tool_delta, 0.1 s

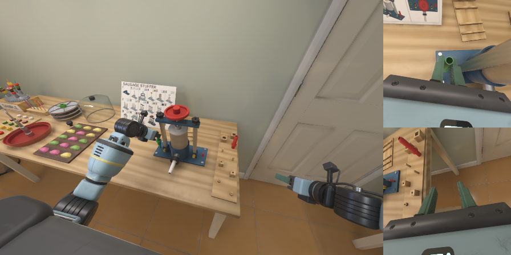R 378 491 265, -11 69 72, 96 26 -10, 44. L -190 484 514, 32 74 59, 88 0 -48, 14. Base. Head 14 40. Camera 1364, 0 64 77, 100 0 0

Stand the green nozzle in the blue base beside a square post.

R500500500 L498500505500501500487 B500500500
